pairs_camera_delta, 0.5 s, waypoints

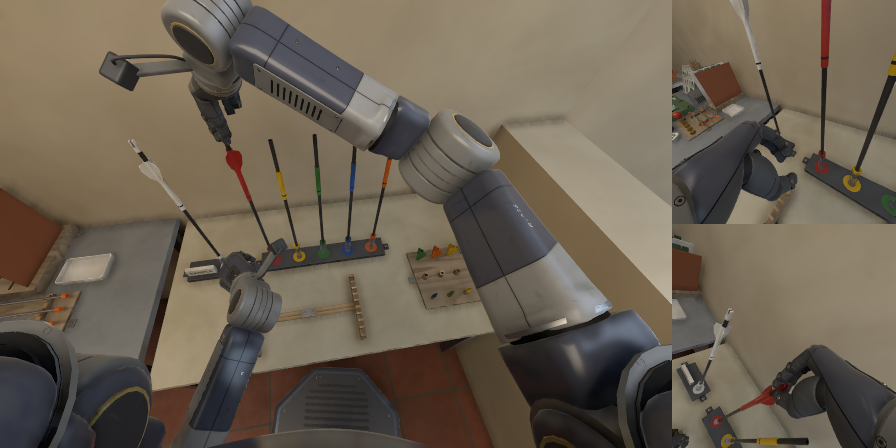R -210 -166 470, -5 54 84, -56 -71 43, 0, tips 15 38 124, 24 53 126, 6 54 125, -10 43 56, -22 42 51. L -200 106 632, 12 16 98, 88 44 -18, 22, tips 16 -28 125, 24 -66 125, 7 -65 126, -10 -40 66, -21 -39 60. Base. Camera 790, 0 -59 -81

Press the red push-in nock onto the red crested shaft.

R: position x=+0 y=+5 z=+7 grip=-1 thumb thumb_x=+1 thumb_y=+3 thumb_z=-1 index index_x=-1 index_y=-4 index_z=-2 middle middle_x=+0 middle_y=-3 middle_z=-1 ring ring_x=+0 ring_y=-1 ring_z=+3 little little_x=+1 little_y=-1 little_z=+2 | L: position x=+0 y=+0 z=+0 rotation rx=+0.0 ry=-0.1 rz=+0.1 grip=+1 thumb thumb_x=+0 thumb_y=+0 thumb_z=+0 index index_x=+0 index_y=-1 index_z=+0 middle middle_x=-1 middle_y=-1 middle_z=+0 ring ring_x=+0 ring_y=+0 ring_z=+0 little little_x=+1 little_y=+0 little_z=-1 | base forward=+0 left=+0 turn_left=+0.0
